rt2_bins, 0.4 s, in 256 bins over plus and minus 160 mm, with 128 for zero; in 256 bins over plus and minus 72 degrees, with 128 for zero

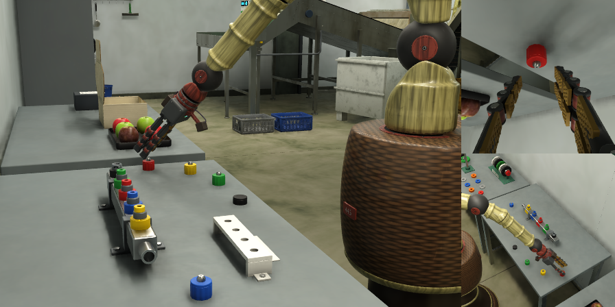R 613 -434 888, 53 -40 -75, 61 79 1, 52. Camera 788 1126 1242, -25 -94 -23, -97 26 0

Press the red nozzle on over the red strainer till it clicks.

0 129 125 104 128 128 128 155
